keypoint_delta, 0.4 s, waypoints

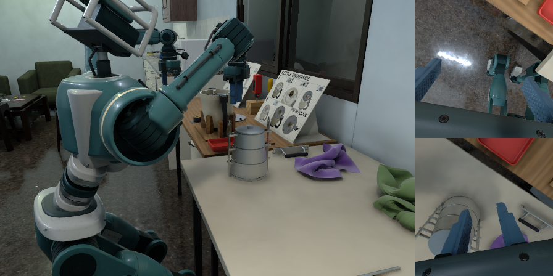R 101 229 1105, 0 100 0, 51 0 86, 35. L -156 221 1302, 0 100 0, 52 0 -86, 110. Base. Camera 455, 0 32 95, 100 1 0

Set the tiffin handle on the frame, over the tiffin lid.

R500500500 L500500500 B505517500
